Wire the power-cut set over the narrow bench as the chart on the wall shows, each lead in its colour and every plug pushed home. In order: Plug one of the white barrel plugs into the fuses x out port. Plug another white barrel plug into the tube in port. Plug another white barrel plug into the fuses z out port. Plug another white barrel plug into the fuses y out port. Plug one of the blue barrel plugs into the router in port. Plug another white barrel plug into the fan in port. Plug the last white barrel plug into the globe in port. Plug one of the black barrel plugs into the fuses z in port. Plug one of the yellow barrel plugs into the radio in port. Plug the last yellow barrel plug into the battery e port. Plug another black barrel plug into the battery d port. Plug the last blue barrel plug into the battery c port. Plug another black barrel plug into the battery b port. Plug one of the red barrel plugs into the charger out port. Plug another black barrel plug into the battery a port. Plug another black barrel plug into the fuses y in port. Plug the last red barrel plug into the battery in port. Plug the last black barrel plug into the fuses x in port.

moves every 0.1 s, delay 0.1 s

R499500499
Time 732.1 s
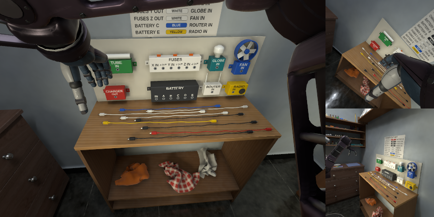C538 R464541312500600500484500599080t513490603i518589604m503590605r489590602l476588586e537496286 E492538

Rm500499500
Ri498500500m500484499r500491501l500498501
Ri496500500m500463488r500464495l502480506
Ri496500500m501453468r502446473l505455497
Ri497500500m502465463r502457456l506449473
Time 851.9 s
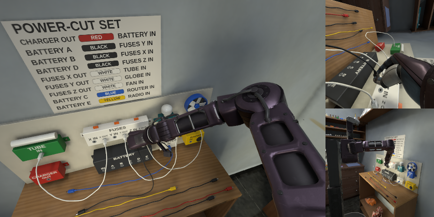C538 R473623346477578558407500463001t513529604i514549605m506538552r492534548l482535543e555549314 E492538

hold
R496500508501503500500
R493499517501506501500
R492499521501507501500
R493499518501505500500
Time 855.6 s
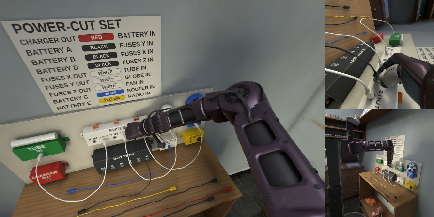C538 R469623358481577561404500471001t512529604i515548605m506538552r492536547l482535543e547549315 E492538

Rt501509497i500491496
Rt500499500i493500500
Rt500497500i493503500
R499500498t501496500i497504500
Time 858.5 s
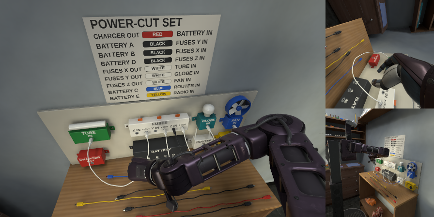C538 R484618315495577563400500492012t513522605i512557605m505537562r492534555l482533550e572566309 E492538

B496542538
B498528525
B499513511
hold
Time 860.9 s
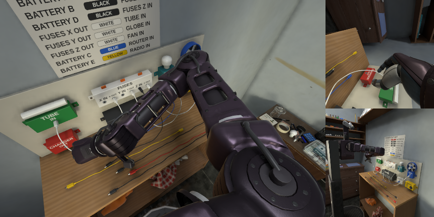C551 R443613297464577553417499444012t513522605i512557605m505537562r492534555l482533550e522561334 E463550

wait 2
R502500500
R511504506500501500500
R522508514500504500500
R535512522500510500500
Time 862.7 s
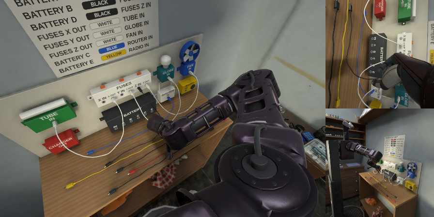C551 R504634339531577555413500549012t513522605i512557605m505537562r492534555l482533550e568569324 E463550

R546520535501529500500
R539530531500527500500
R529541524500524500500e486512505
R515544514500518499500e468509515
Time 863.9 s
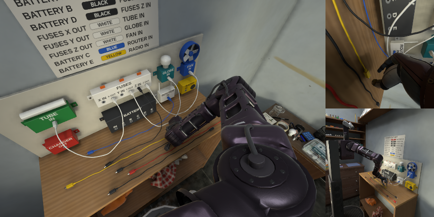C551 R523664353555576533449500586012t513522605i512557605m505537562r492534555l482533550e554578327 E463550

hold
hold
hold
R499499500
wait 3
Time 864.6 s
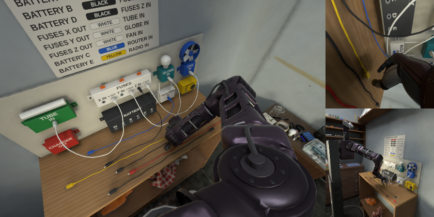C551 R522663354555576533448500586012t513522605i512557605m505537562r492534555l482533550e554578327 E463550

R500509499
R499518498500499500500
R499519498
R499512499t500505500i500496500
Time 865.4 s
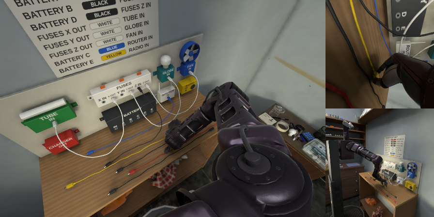C551 R522671353555577534448500585003t513528605i513551605m505537562r492534555l482533550e551583326 E463550

Rt500505500i500495500
Rt500503499i500498499
Rt501507497i501493497m500500499r500500499l500500499
R499494499500498500500t501511496i502489496m500500497r500500497l501500498
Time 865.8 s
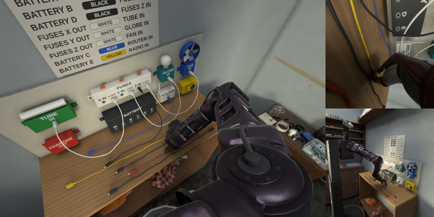C551 R522671353555577534448500585002t513529605i513550605m505537562r492534555l482533550e551583326 E463550

R499483499500496500500t501512496i502489496
R500474498500491500500m500500497l501500498
R501473497500484500500m500500497r500500498l500500498
R502476496500478500500r500500498e536482491
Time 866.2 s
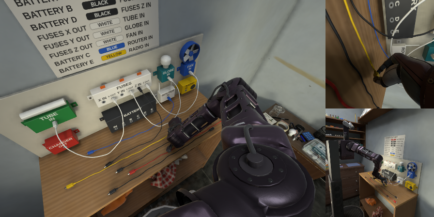C551 R522662353549577542434500576001t513530604i514549605m505537558r492534552l482533547e558576326 E463550

R503479496500476500500m500500497r500500498l500500498e539485486
R503480496500476500500e536482486
R503480496500476500500m500500498r500500498l500501498
R503479495500476500500m500500498r500500498
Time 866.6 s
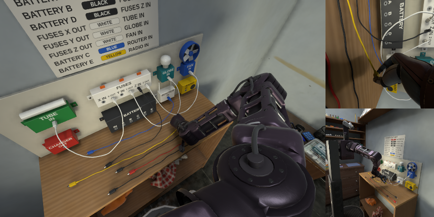C551 R523654352532577556413500550001t513530604i514549605m505537555r492533550l482534545e572569322 E463550

R505477493500476500500
R506476492500480500500m500500498r500501499l500501498
R506478490500488501500
R504484492
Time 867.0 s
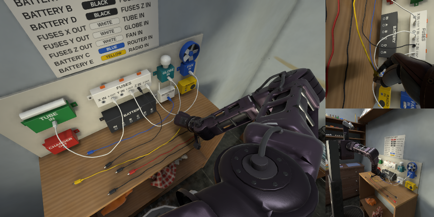C551 R525645349518577562404500529001t513530604i514549605m505537553r492534548l482535543e583561314 E463550

Rm500501499r499501499
R500498499
hold
hold
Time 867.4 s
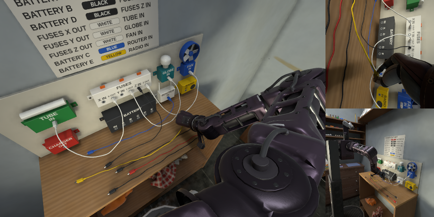C551 R525644349518577562404499529001t513530604i514549605m505538553r491535547l482535543e585560313 E463550

hold
Rt502511496r500501499 B499496502
B498489505
B496481508
B494473511
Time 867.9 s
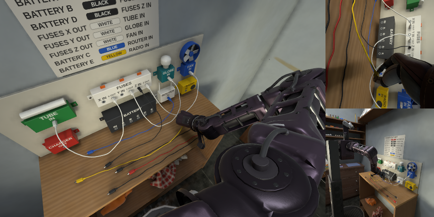C550 R526643349518577562404500529001t513530604i514549605m505538553r491536547l482535543e587560314 E463550

B493465515
B492459518
B490453520
B489449522
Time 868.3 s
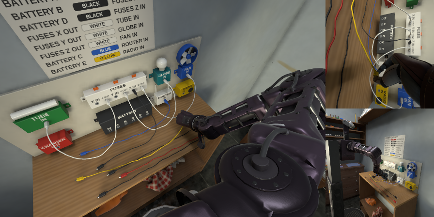C551 R526644349518577561404500529001t513530604i514549605m505538553r491536547l482535543e588560315 E463550

B489445523
B489442524
B488441525
B488440526
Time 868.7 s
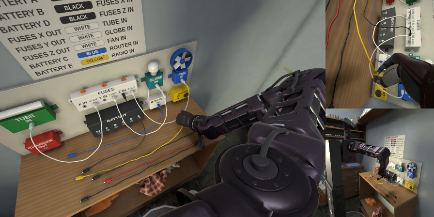C551 R526644349518577561404499529001t513530604i514549605m505538553r491536547l482535543e586560313 E463550

B489441525
B489443524
B489446523
B490450522
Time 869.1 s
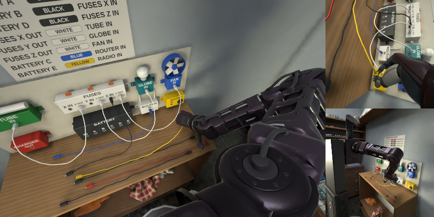C551 R525644349518577561404499529001t513530604i514549605m505538553r491536547l482535543e587560315 E463550

B491455520
B492461517
B493468514
B495476510
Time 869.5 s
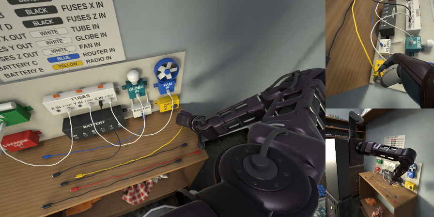C551 R525644348518577561404499529001t513530604i514549605m505538553r491536547l482535543e586560314 E463550

B496483507
B498491504
hold
hold
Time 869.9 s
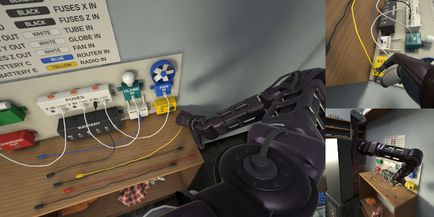C551 R525644348518577561404499529001t513530604i514549605m505538553r491536547l482535543e585560313 E463550

hold
hold
hold
hold
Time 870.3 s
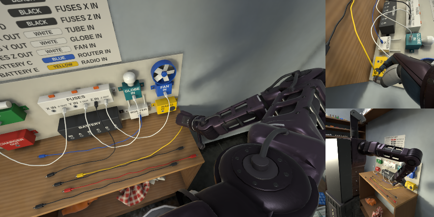C551 R525644349518577561404499529001t513530604i514549605m505538553r491536547l482535543e586560313 E463550

hold
R498500498
R493502490500499499500
R487505480500496499500
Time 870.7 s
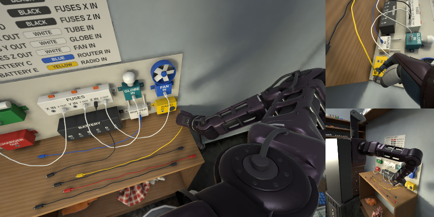C551 R525644348518577562404500529001t513530604i514549605m505538553r491536547l482535543e585560313 E463550

R479509473500489496500
R474512475500483494500
R472514488500479493500
R473516504500478492500
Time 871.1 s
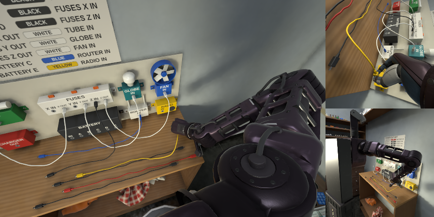C551 R517648339512576564401505513001t513530604i514549605m505538553r491536547l482535543e580564317 E463550

R478515518500477492500
R482514527499477492500
R487511532499480493500
R489509533500483494500
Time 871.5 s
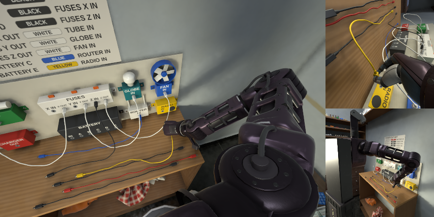C551 R508654348499575566404517478001t513530604i514549605m505538553r491536547l482535543e573565322 E463550

R491508529500489496500
R492506522
R495503512
R498501504500500500500
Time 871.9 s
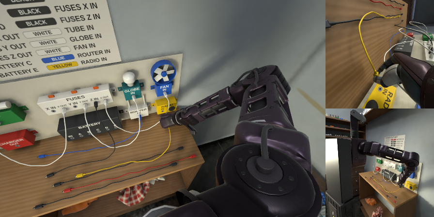C551 R504657358495575566407521469001t513530604i514549605m505538553r491536547l482535543e568567325 E463550

hold
hold
hold
hold
R497499508
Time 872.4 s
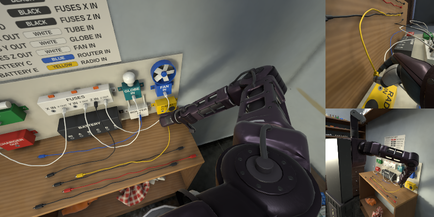C551 R504657358495575566407521469001t513530604i514549605m505538553r491536547l482535543e567567325 E463550

R495499517
R493498520500499500500
R494499517
R495499512
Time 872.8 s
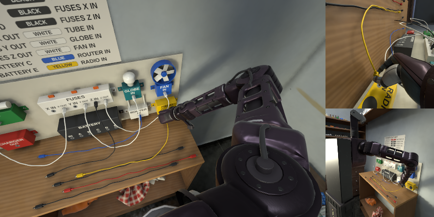C551 R502657365494575566407520468001t513530604i514549605m505538553r491536547l482535543e564567326 E463550

R497499508
R497499507
R498499506
R498499504
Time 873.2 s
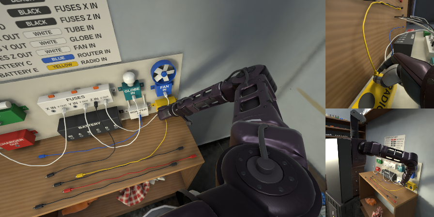C551 R501657368494575566408521468001t514530604i514550605m505538553r491536547l482535543e562568327 E463550

hold
hold
hold
R499500502501500499500t501519493i503481492m500499501r500500501l500500501
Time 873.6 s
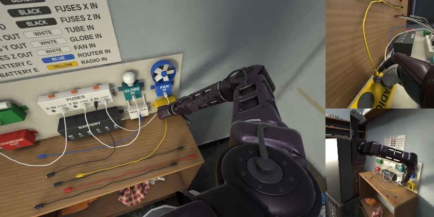C551 R501657369494575566408520468001t514530604i514550605m505538553r491536547l482535543e562568327 E463550

R499500502501499499500t502529485i505471484
R499499504500497500500t503531483i506469482
R500499505499495500500t503531483i507469482r500501499
R500499507499495499500m500501499l500500499
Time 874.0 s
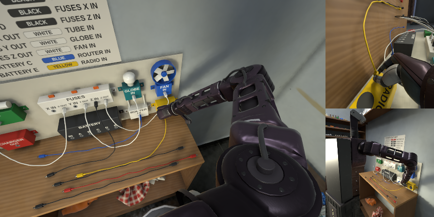C551 R501657369492576565409521464000t514531604i514549605m505537553r491536548l481535543e562568327 E463550

R499499508499495499500t503531483i506469481
R498499509500497500500i507468481
R499500510
R499500510
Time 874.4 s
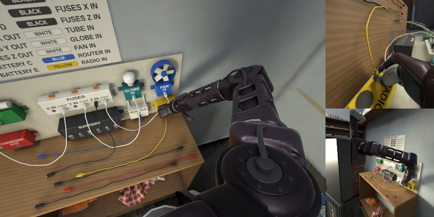C550 R501657371489576563411521459000t515532604i513549605m505538552r491537547l481535542e561569328 E463550

R499499510
hold
hold
hold
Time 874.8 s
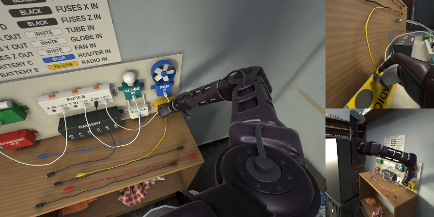C550 R501657372489577563411520459000t516533603i513550605m505538552r491537547l481535542e561569328 E463550

R499500505502504500500t501526486i506471484
R499500501502506500500t500523489i505474487
R499500498502507500500t500521491i505476489
R499500496502506500500t500520492i504477490
Rt500520492i504478491
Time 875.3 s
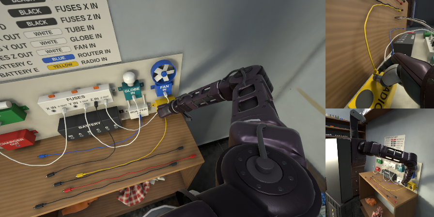C551 R501657370493575565408521466000t515531604i513550605m505538552r491537547l481535542e561568328 E463550

Rt501520492i504479491
R500500498500501500500
Rt501519492i504480491
hold
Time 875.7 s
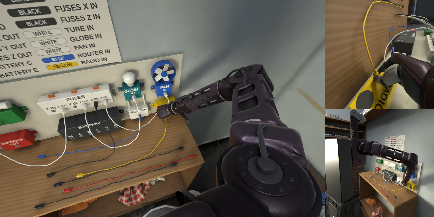C551 R501657370494575566408521468000t513531604i513550605m505538552r491536547l481535542e561568327 E463550

Rt501517494i503482493m500500501r500499501l500500501
Rt500507497i502492497m500499504r500498502
R500499499t499496499i500503499m500499507r500499505l501499504
Rt499492500i499507500r500499505l501498506
R500494493t499491500i499507500m500500503
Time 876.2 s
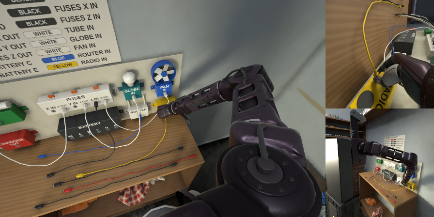C551 R501657369495575566408521468007t512526604i513554605m505537559r492535552l482533547e561568327 E463550

R500485483500501500500m500500502
R499479469497504502500t500498500i500501500m500500502r500500502
R499477454493510506500l500500501
R499478444488516509500m500500502r500500502e531495483
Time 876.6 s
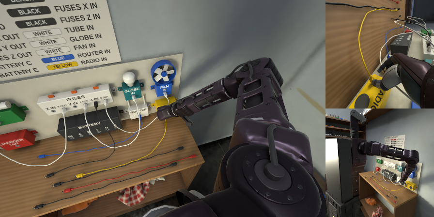C551 R501650359496577563405517473012t512522604i513557605m505537561r492534554l482533549e566561326 E463550

R500479440486519511500e534503478
R501482442486519510500
R500485448488517509500r500499501
R498489457491513507500
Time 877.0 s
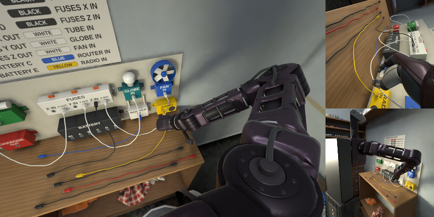C551 R502643333499588547400500499012t512522604i513557605m506537562r492534555l482533550e577562320 E463550

R498491466494508505500
R499494477496505503500
R499497488
hold
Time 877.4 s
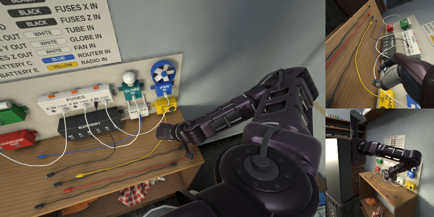C551 R502641325499591542400496506012t512522604i513557605m506537562r492533556l482533550e579563318 E463550

hold
R499500500
hold
hold
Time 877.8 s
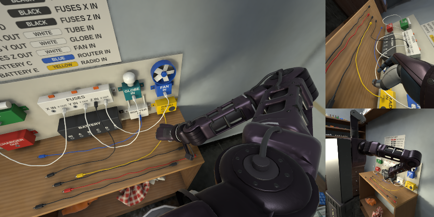C551 R502641325499591542400496506012t512522604i513557605m506537562r492533556l482533550e579563318 E463550

hold
B501505498
B503515493
B506526487
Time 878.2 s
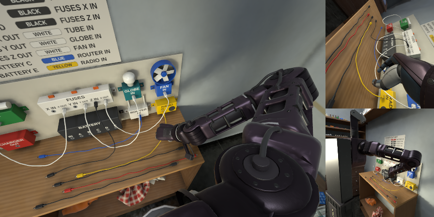C551 R502641325499591542400496506012t512522604i513557605m506537562r492533556l482533550e578563317 E463550

B509537482
B512547477
B514555473
B516561470
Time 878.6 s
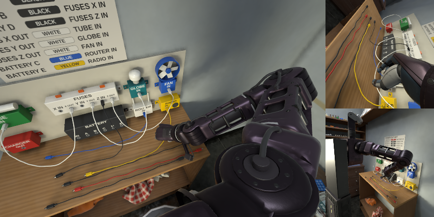C551 R502641325499591542400496506012t512522604i513557605m506537562r492533556l482533550e580563320 E463550

B517565468
B517566467
B517566468
B516564469
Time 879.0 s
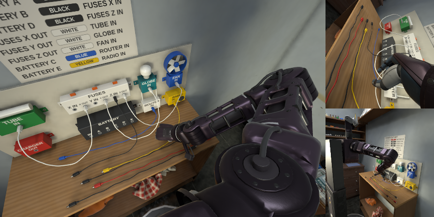C551 R502641325499591542400496506012t512522604i513557605m506537562r492533556l482533550e579563318 E463550

B515560471
B513553473
B511545477
B509536482
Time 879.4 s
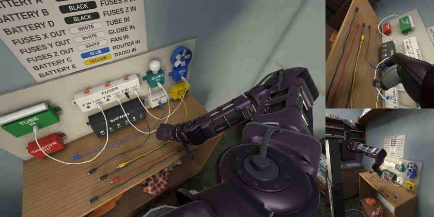C551 R503641326499591542400496506012t512522604i513557605m506537562r492533556l482533550e581563320 E463550

B506526488
B503514493
hold
hold
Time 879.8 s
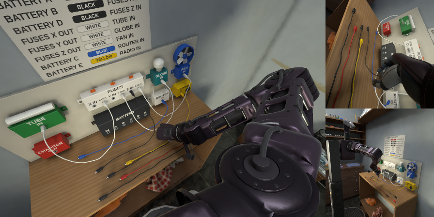C551 R503641326499591542400496506012t512522604i513557605m506537562r492533556l482533550e580563318 E463550

hold
hold
hold
hold
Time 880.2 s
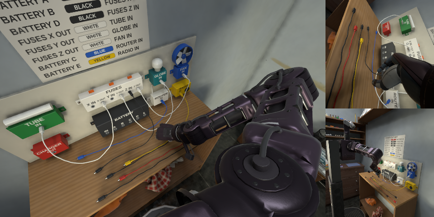C551 R502641325499591542400496506012t512522604i513557605m506537562r492533556l482533550e579563318 E463550

R497501499499501501500
R493502499497503502500
R484504498493506505500e490510505
R475507495489510507500e488517506
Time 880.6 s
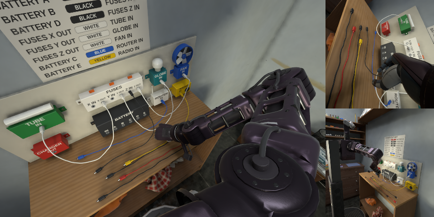C551 R499642325498592538401493510012t512522604i513557605m506537562r492533556l482533550e577564319 E463550

R467510492485514510500e483525506
R460511488481517513500e480532504
R457511485477521515500e480537500
R457511483473524516500e482541494
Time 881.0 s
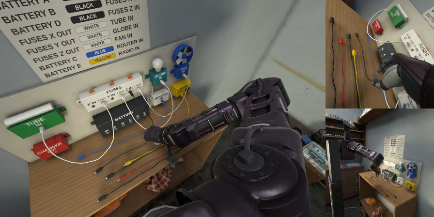C551 R485647319489598514408484535012t512522604i513557605m506537562r492533556l482533550e569577321 E463550

R460510483472526516500e485542488
R465509485472527515500e488541483
R472508487474527514500e491538480
R481508491477524511500e495532480
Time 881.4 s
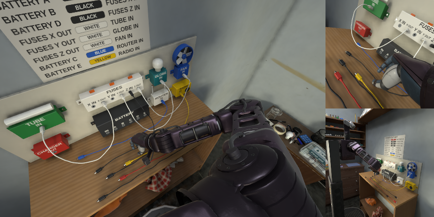C551 R469651312467592481434491575012t512522604i513557605m506537562r492533556l482533550e564593315 E463550

R487507494482519508500e498524482
R493504497488513505500e499515487
R496502498494507503500
hold
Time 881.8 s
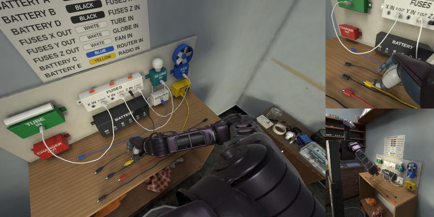C551 R466652310458587473447500585012t512522604i513557605m506537562r492533556l482533550e563600309 E463550

hold
R499501500
R500512500501499499500
R500523500
